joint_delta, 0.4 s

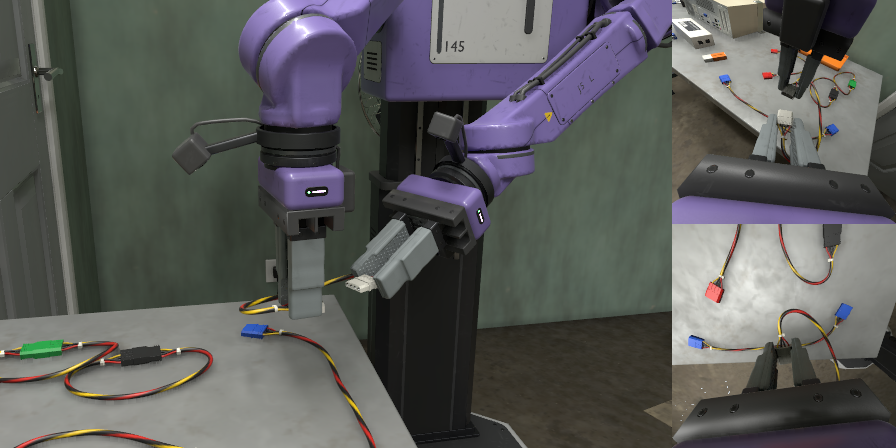R joints 108 -16 -47 74 -141 72 19, 583 -376 886, 0 0 -100, -99 -14 0, 23. L joints 90 -19 52 58 13 10 100, 546 -295 886, 42 -76 -50, -87 -49 0, 22. Torso joints 757. Camera 1122 -460 1115, -94 20 -28, 21 98 1

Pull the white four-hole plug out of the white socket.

R421519417455568542844477 L438483502434480480487478
